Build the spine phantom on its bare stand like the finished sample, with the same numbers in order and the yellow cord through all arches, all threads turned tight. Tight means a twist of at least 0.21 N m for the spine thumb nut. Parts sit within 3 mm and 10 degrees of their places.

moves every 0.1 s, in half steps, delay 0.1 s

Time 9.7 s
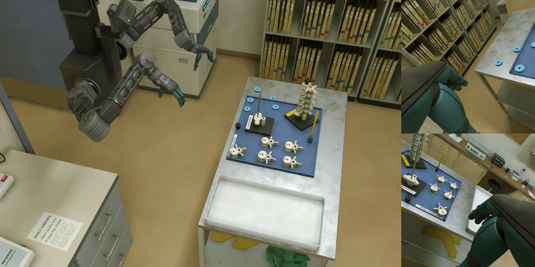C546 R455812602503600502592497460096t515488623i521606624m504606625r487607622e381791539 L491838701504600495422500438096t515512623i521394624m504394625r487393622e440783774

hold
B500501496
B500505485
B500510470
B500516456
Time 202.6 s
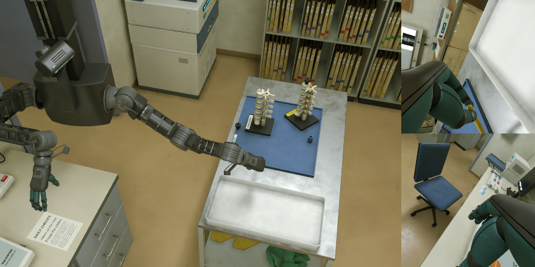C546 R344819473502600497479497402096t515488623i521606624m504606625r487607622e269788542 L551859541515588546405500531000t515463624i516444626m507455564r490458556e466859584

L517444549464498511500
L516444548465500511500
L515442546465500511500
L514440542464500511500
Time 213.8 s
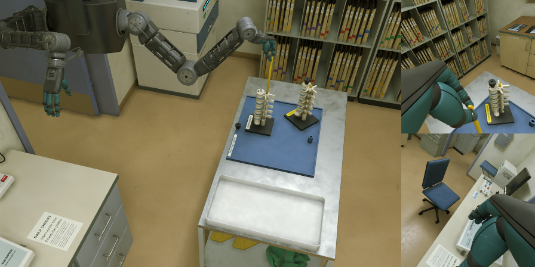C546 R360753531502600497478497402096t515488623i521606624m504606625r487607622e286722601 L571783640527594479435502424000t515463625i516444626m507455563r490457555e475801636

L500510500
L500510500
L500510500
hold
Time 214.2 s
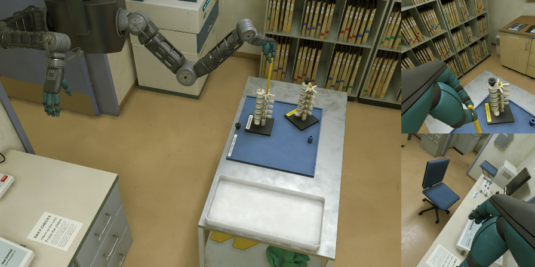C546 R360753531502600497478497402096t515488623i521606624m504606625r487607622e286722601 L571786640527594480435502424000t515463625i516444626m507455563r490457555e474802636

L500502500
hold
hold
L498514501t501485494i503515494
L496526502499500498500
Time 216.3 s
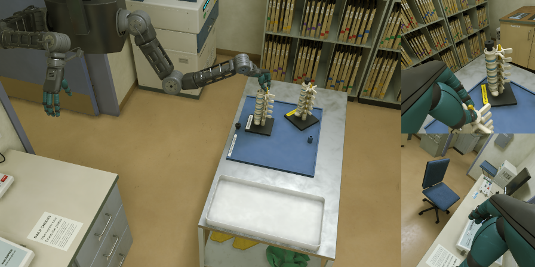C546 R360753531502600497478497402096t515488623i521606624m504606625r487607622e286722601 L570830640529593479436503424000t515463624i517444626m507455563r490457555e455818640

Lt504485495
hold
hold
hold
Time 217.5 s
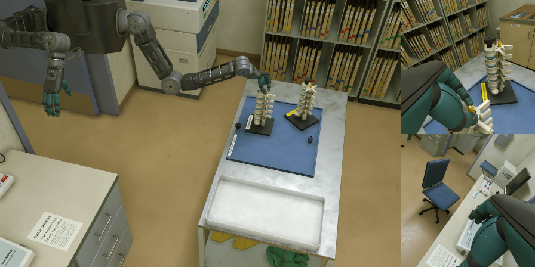C546 R360753531502600497478497402096t515488623i521606624m504606625r487607622e286722601 L570833640529593479436503424008t515470624i516437625m507456565r490458558e454819640

Lm500502505r500501505
L500494500m499500507r500501505
L500484500r500501504
L500474500m500499504r500501503
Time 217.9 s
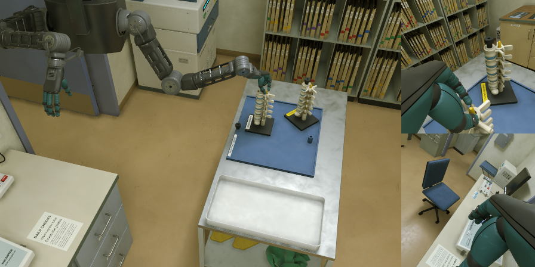C546 R360753531502600497478497402096t515488623i521606624m504606625r487607622e286722601 L570831640529593479436503424008t515470624i516436625m506457572r490459564e454819640

L500472500r500501502
L495468502
L484466509
L472468521e489508509
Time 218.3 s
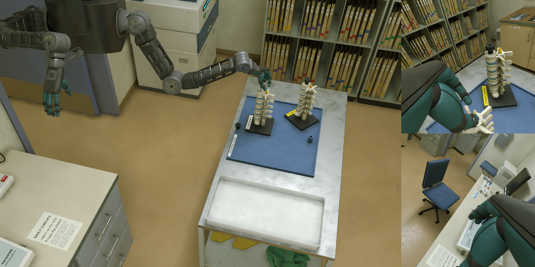C546 R360753531502600497478497402096t515488623i521606624m504606625r487607622e286722601 L569824641529593479436503424009t515470624i516436625m507456574r490460566e455818639

L457474532
L454480535
L464488527
L479496516
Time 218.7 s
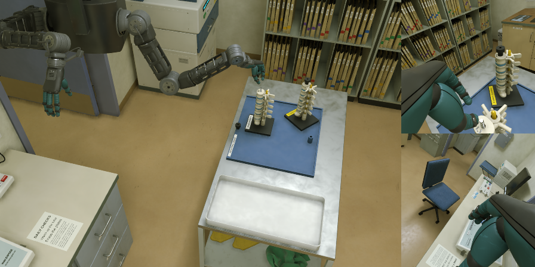C546 R360753531502600497478497402096t515488623i521606624m504606625r487607622e286722601 L560820647529593479436503424009t515470624i516436625m507456574r490460566e450821641

L491500508
hold
hold
hold
Lt500501500i499498501m500500501
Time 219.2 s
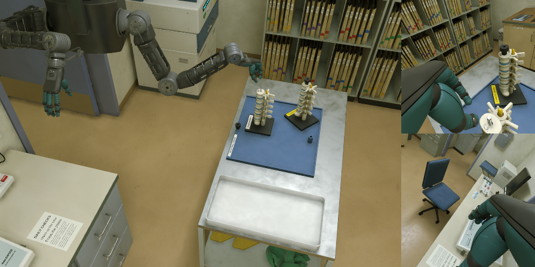C546 R360753531502600497478497402096t515488623i521606624m504606625r487607622e286722601 L559820648529593479436503424009t515470624i516436625m507456574r490460566e449821642

Lt500510502i500488503m499499511
Lt500525502i501476502m498487533
Lt500536500i505468500m497463547
Lt500532497i508471496m500446537
Lm502457518
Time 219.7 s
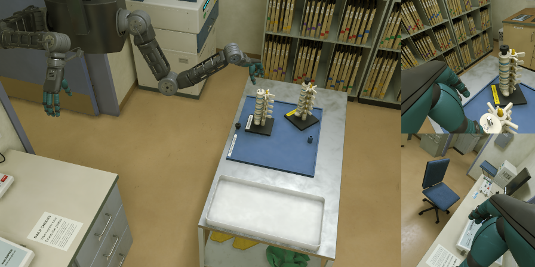C546 R360753531502600497478497402096t515488623i521606624m504606625r487607622e286722601 L559820648529593479436503424064t515499626i518406627m504434617r490460566e450821642

Li504492498m502473502
Lm501487499
hold
L497508497t500489501i500512501m500512500
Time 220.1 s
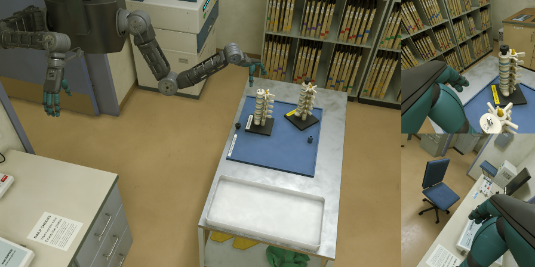C546 R360753531502600497478497402096t515488623i521606624m504606625r487607622e286722601 L559820648529593479436503424096t515512623i524395624m506396625r490460566e450821642

L491524495t500485501i500514501m500513500
L482548493503502501500t500486500i500513500m500513500
L472570491503502503500t500489500i500510499m500512500
L465584489505504507500t500487500i500511500m500512500
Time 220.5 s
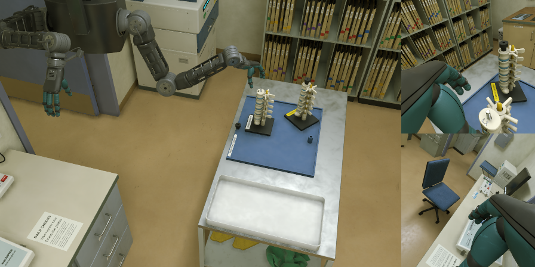C546 R360753531502600497478497402096t515488623i521606624m504606625r487607622e286722601 L557827647528594480435503424072t515496624i524410625m506409625r490460566e443824642

L461594486509508511500t500493500i500506500m500510500e451520517
L460598485514510518500t500495500i500505500e460516522
L460600483519512522500t500501500i500501500m501500500
L461598482519514522500t500496500i500503500m500501500r500500499
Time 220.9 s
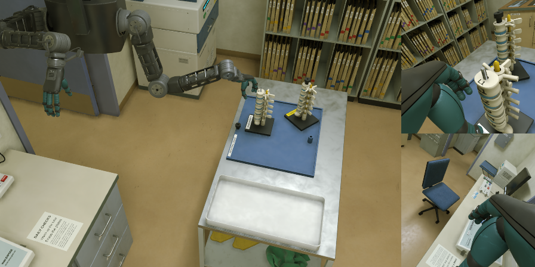C546 R360753531502600497478497402096t515488623i521606624m504606625r487607622e286722601 L548847645518597486431503428053t515487624i524419625m506421625r490460566e434827646

L464600479518514521500t500497500r499500500
L469596479516512517500t500496500i500502500m500503500r500500499
L473586479512508512500t500501500i501500500m500500501r500500501
L476570484508506508500t500501500i500501500m500499500
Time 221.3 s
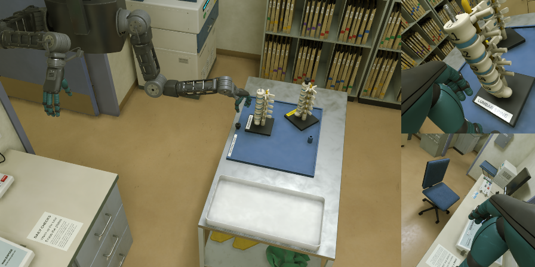C546 R360753531502600497478497402096t515488623i521606624m504606625r487607622e286722601 L541867641503600498424501435048t515484624i524421625m506422625r490460565e431828647

L482552488504504505500t500501500m500499500
L490530493
Lt500499500
hold
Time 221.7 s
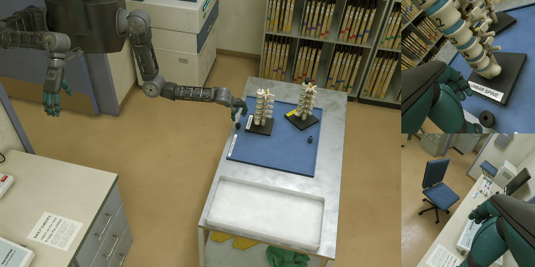C546 R360753531502600497478497402096t515488623i521606624m504606625r487607622e285722601 L537877639500600501423501437049t515485624i524422625m506421625r490460566e429829647

L500500500
hold
L500510500
L499526498
L498540496
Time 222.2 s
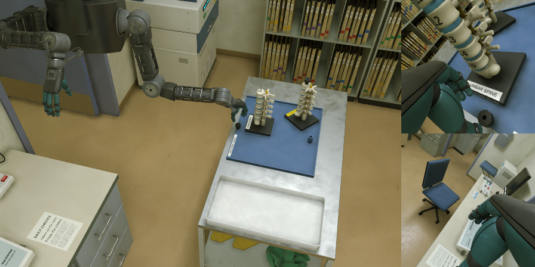C546 R360753531502600497478497402096t515488623i521606624m504606625r487607622e285722601 L537879639500600501423501437048t515485624i524422625m506421625r490460566e429829647

L500550496
L500548496
L501538497
L500522500
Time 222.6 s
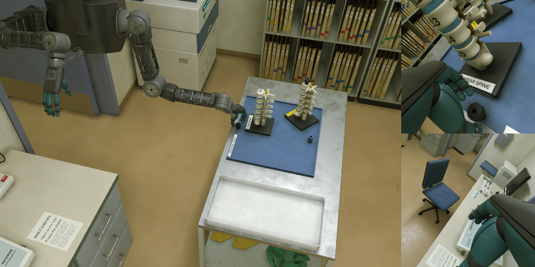C546 R360753531502600497478497402096t515488623i521606624m504606625r487607622e285722601 L537888638500600501423501437048t515485624i524422625m506421625r490460566e430828648

L500508500
hold
hold
hold
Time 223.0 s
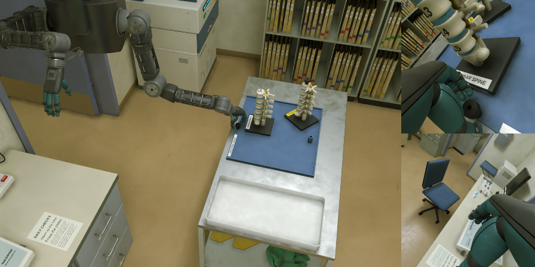C546 R360753531502600497478497402096t515488623i521606624m504606625r487607622e285722601 L537890638500600501423501437048t515485624i524422625m506421625r490460566e431828648

Lt500495500i500505500m500505500
hold
Lt500495500i500505500m500505500
Lt500496500i500505500m500505500
Lt500496500i500505500m500505500
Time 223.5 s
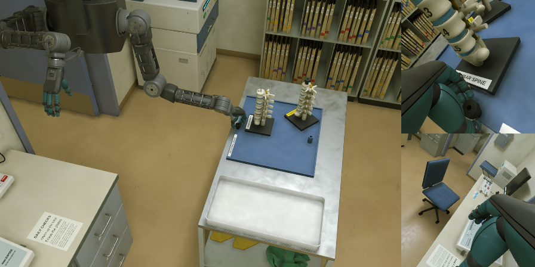C546 R360753531502600497478497402096t515488623i521606624m504606625r487607622e285722601 L537890638500600501423501437037t515479624i524428625m506427625r490460566e431828648

Lt500496500i500505500m500505500
Lt500496500i500505500m500505500
Lt500496500i500505500m500505500
Lt500496500i500505500m500505500
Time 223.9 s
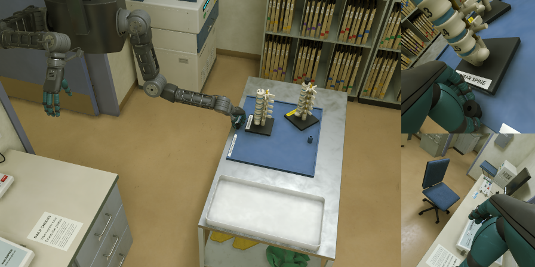C546 R360753531502600497478497402096t515488623i521606624m504606625r487607622e285722601 L537890638500600501423501437026t515475625i524434625m506434625r490460566e431828648

Lt499500500i500501500m500505500
Lt500498500i500501500m500501500
Lt500492498i500503499m500502499r500500498
Lt501486496i499506498m500504497r500500497
Lt501488497m500504498r500500497
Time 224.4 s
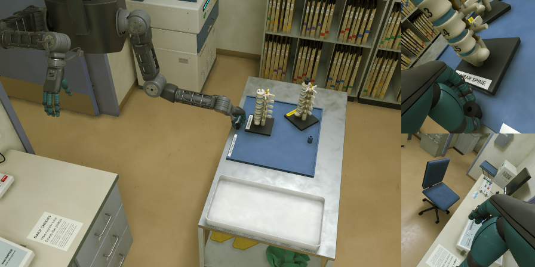C546 R360753531502600497478497402096t515488623i521606624m504606625r487607622e285722601 L537890638500600501423501437024t515474625i524435626m506436626r490460565e431828648

Lm500506498r500500497
Li499506499r500500497
Lt501489498r500500497
Li499507498r500500497
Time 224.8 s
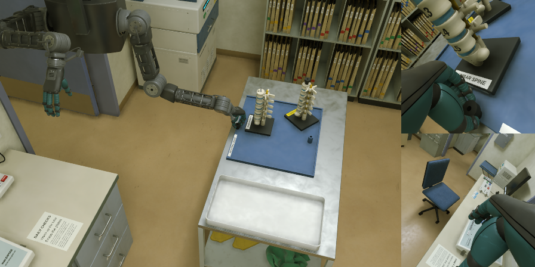C546 R360753531502600497478497402096t515488623i521606624m504606625r487607622e285722601 L537890638500600501423501437023t515473624i524436625m506436625r490460562e431828648

Lr500499497
L500498500t501488497r500499497
L500486500t501487497
L503468501r500499498
